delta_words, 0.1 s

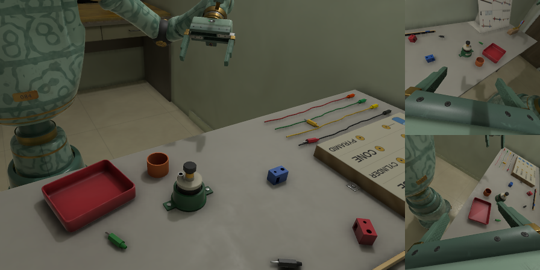R -381 191 448, 52 66 54, 86 -41 -32, 110. L 19 259 783, -18 56 -81, -98 1 22, 110. Base. Camera 484, 3 54 84, 100 -5 0

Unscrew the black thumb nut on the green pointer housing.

R tipaway 0 L left 7 down 7 near 41 cw 9 tipright 2 B500500500
